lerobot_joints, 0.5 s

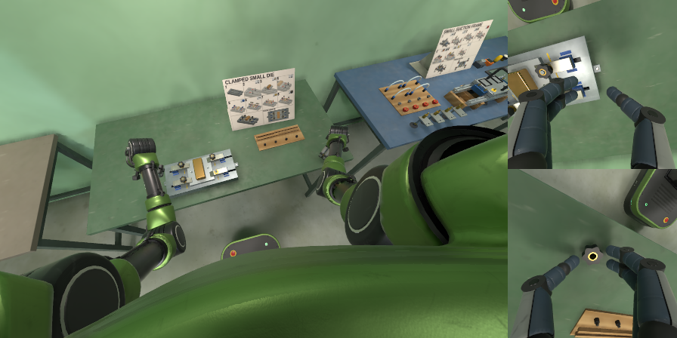R joints 36 24 53 -15 -47 -152, 511 -556 35, -8 12 -99, -53 83 14, 38, tips 0 -28 145, 12 28 146, -12 28 147. L joints 8 12 90 -35 -85 -117, 558 352 171, 0 -1 -100, 29 96 -1, 41, tips 0 30 145, 12 -29 146, -12 -29 147. Torso joints 833. Base. Camera 94 -16 957, 42 -11 -90, -25 -97 0
{"right_j1.pos": 36.5, "right_j2.pos": 23.6, "right_j3.pos": 52.5, "right_j4.pos": -15.0, "right_j5.pos": -46.8, "right_j6.pos": -151.7, "right_grip.pos": 30, "right_thumb_x.pos": 0.0, "right_thumb_y.pos": -27.8, "right_thumb_z.pos": 145.4, "right_index_x.pos": 11.5, "right_index_y.pos": 27.6, "right_index_z.pos": 146.5, "right_middle_x.pos": -11.5, "right_middle_y.pos": 27.9, "right_middle_z.pos": 146.6, "left_j1.pos": 8.2, "left_j2.pos": 12.4, "left_j3.pos": 90.3, "left_j4.pos": -35.4, "left_j5.pos": -84.6, "left_j6.pos": -117.4, "left_grip.pos": 33, "left_thumb_x.pos": 0.0, "left_thumb_y.pos": 29.7, "left_thumb_z.pos": 145.1, "left_index_x.pos": 11.5, "left_index_y.pos": -28.8, "left_index_z.pos": 146.5, "left_middle_x.pos": -11.5, "left_middle_y.pos": -28.9, "left_middle_z.pos": 146.9, "t1.pos": 832.9, "forward.pos": 0.0, "left.pos": 0.0, "turn_left.pos": 0.0}

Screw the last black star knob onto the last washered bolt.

{"right_j1.pos": 36.4, "right_j2.pos": 24.8, "right_j3.pos": 47.8, "right_j4.pos": -16.0, "right_j5.pos": -43.2, "right_j6.pos": -150.4, "right_grip.pos": 26, "right_thumb_x.pos": 0.0, "right_thumb_y.pos": -23.1, "right_thumb_z.pos": 145.0, "right_index_x.pos": 11.5, "right_index_y.pos": 22.8, "right_index_z.pos": 146.2, "right_middle_x.pos": -11.5, "right_middle_y.pos": 21.6, "right_middle_z.pos": 146.3, "left_j1.pos": 8.1, "left_j2.pos": 12.4, "left_j3.pos": 90.3, "left_j4.pos": -35.4, "left_j5.pos": -84.6, "left_j6.pos": -117.4, "left_grip.pos": 33, "left_thumb_x.pos": 0.0, "left_thumb_y.pos": 29.7, "left_thumb_z.pos": 145.0, "left_index_x.pos": 11.5, "left_index_y.pos": -29.0, "left_index_z.pos": 146.4, "left_middle_x.pos": -11.5, "left_middle_y.pos": -29.5, "left_middle_z.pos": 146.9, "t1.pos": 832.8, "forward.pos": 0.0, "left.pos": 0.0, "turn_left.pos": 0.0}
